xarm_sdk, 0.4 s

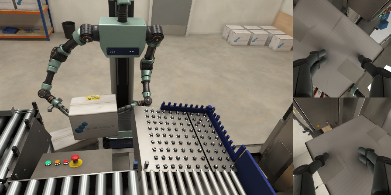R 279 -417 553, 51 76 -40, -54 -9 -84, 74, tips 0 -41 145, 12 47 146, -12 52 146. L 277 -39 548, 21 -96 -17, 57 -2 82, 79, tips 0 49 146, 12 -47 147, -12 -48 147. Camera 1452 -63 1613, -77 15 -62, 14 99 7
right.set_servo_cartesian([279.2, -416.9, 553.0, -115.7, 21.2, -43.9])
right.set_gripper_position(497)
right.move_thumb(0.0, -41.5, 144.9)
right.move_index(11.5, 46.9, 146.5)
right.move_middle(-11.5, 51.7, 145.8)
left.set_servo_cartesian([277.2, -39.0, 547.8, 101.5, 32.9, 18.9])
left.set_gripper_position(532)
left.move_thumb(0.0, 48.6, 145.8)
left.move_index(11.5, -47.1, 146.5)
left.move_middle(-11.5, -47.7, 146.5)

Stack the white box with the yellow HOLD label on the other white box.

right.set_servo_cartesian([264.8, -432.1, 509.2, -117.7, 17.9, -50.4])
right.set_gripper_position(520)
right.move_thumb(0.0, -47.6, 144.9)
right.move_index(11.5, 46.7, 146.5)
right.move_middle(-11.5, 47.0, 146.1)
left.set_servo_cartesian([271.8, -79.7, 505.4, 95.9, 34.8, 11.2])
left.set_gripper_position(430)
left.move_thumb(0.0, 51.0, 145.3)
left.move_index(11.5, -47.2, 146.5)
left.move_middle(-11.5, -31.4, 147.3)
